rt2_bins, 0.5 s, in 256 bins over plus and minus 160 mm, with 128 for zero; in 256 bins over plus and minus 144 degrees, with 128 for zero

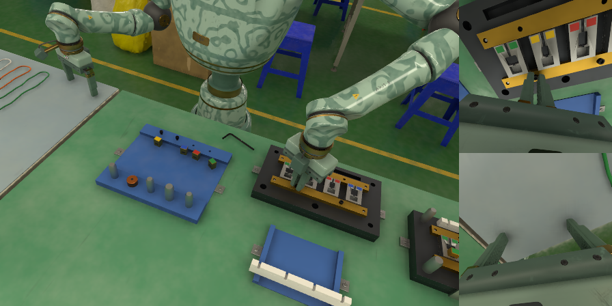R 359 -310 13, 0 0 -100, 0 -100 0, 110. L 279 433 56, 1 0 -100, 22 98 0, 8. Base. Camera 794 529 644, -59 -35 -73, -60 80 11

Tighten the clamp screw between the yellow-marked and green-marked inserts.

0 128 128 128 128 128 128 0 128 128 128 128 128 178 221 128 128 128
